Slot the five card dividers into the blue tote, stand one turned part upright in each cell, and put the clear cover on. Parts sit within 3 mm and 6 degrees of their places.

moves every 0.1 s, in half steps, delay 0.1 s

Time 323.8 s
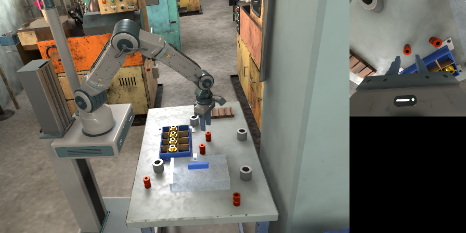C532 R517685517500600501447500415041e451570500

R504506498498500500500
hold
hold
hold
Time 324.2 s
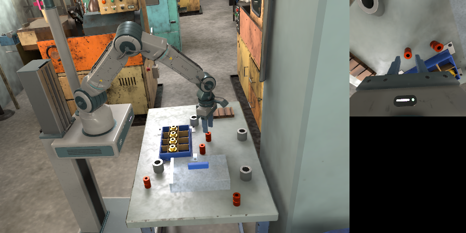C532 R518687517500600500448500415041e452571500

R498510500
R498522500
R500532500e515518490
R502534500
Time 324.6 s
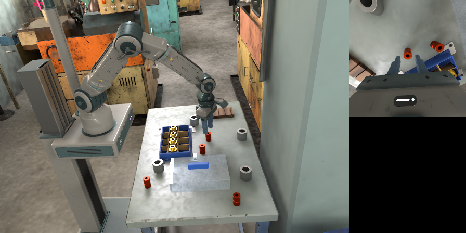C532 R518688517500600500448500415041e453572500

R500526500
R498516500
hold
R500502500
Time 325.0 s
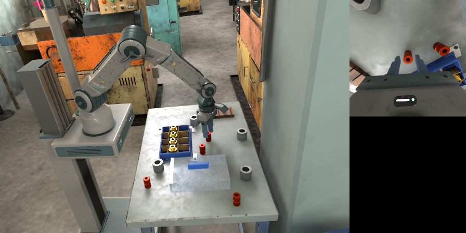C532 R518694517500600500448500415041e456575499

hold
R500500500500500500478
hold
hold
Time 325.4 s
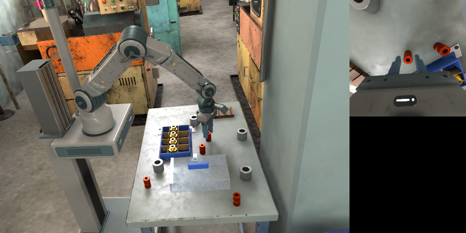C532 R518694517500600500448500415024e456575499

hold
R500492500500500500495
R500478500
R486460502500494500500
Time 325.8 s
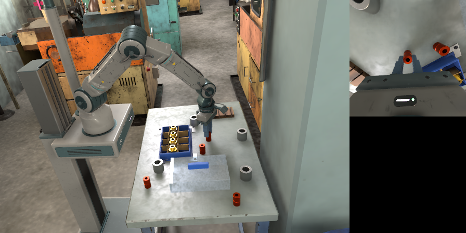C532 R518693516500600500448500415023e456575499

R461444506500486500500
R431442508500476500500
R408452511500470500500
R394468512502468500500
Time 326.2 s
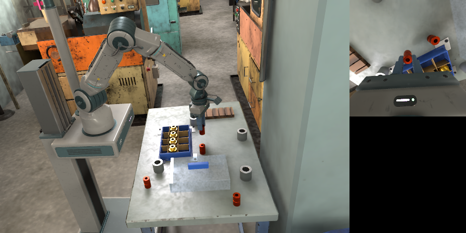C532 R509683518501600500458500409023e447567500

R388478513502468502500e421450507
R388482513500466502500e420454511
R388486513500466502500
R398490512500468500500
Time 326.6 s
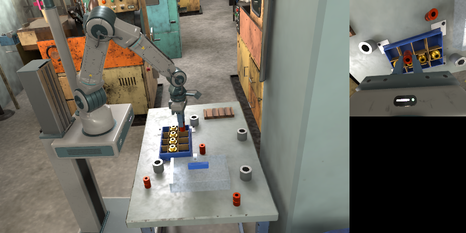C532 R486678520501600500480500402023e431556502

R412498510500472500500
R437506507500480502500
R459512505502490502500
R479512504
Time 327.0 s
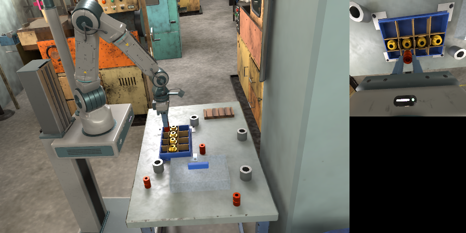C532 R470678522500600500497500400023e419550507

R492510501
hold
hold
hold
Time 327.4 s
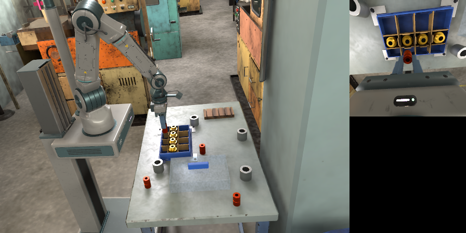C532 R468680522500600501497501400023e419550507

R498506500
R498512500
R498520500
R498522500
R500522500
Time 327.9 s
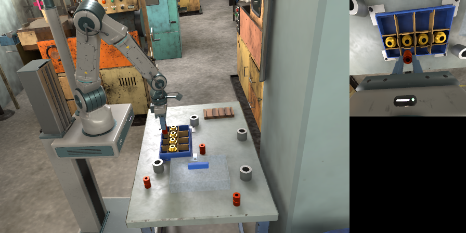C532 R468682522500600501497501400023e421551506

R500522500
R500526500
R500530500
R500528500
